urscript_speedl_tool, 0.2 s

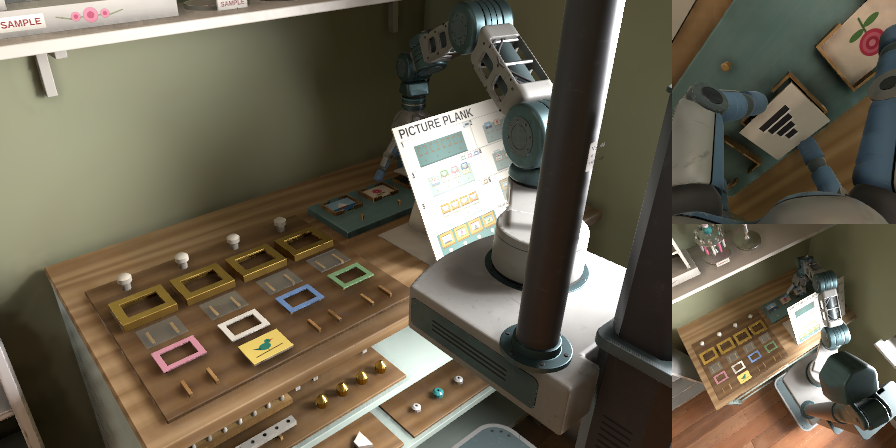R 177 587 1372, 0 100 -1, -59 1 81, 51, tips 0 -35 157, 112 0 148, 0 35 157, -112 0 148. Base. Camera 645, -2 48 88, 100 4 0

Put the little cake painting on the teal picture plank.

speedl(in_tool([-0.014, 0.006, 0.031, 0.00, 0.00, 0.00]), a=5)
rq_move(197)
set_thumb([0.000, 0.000, 0.000])
set_index([0.000, 0.000, 0.000])
set_middle([0.000, 0.000, 0.000])
set_ring([0.000, 0.000, 0.000])
set_base([0.000, 0.000, 0.00])
